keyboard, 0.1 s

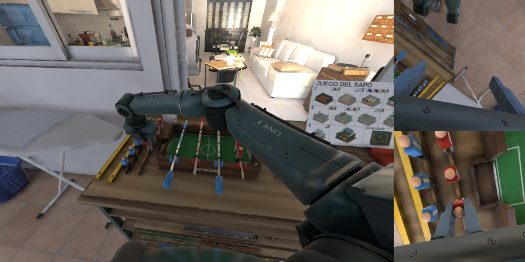R -210 414 458, 3 97 25, 99 0 -10, 16. L -303 90 47, 0 100 0, -93 0 -38, 110. Base. Head -22 38. Camera 483, 0 61 79, 100 0 0

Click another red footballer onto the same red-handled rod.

R> d5 r15 x16
